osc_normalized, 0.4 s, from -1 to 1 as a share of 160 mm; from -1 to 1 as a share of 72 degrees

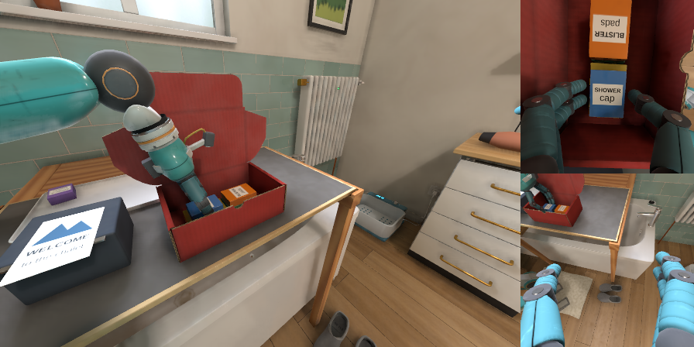R 482 -398 236, 45 63 -63, 81 -58 0, 126, tips 0 -75 146, 12 74 147, -12 74 147. L 485 146 58, 19 -24 -95, -78 -62 0, 57, tips 0 38 145, 12 -36 146, -12 -37 146. Base. Head 4 27. Camera 199 6 280, 89 6 -46, 7 -100 0

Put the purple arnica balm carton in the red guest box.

[0.000, 0.000, 0.000, 0.000, 0.000, 0.000, -1.00, 0.000, 0.000, 0.000, 0.000, 0.000, 0.000, 0.000, 0.000, 0.000, -0.044, 0.022, 0.250, -0.013, -0.007, 0.014, 0.09, 0.000, 0.000, 0.000, 0.000, 0.000, 0.000, 0.000, 0.000, 0.000, 0.000, 0.000, 0.000, 0.000, 0.000]
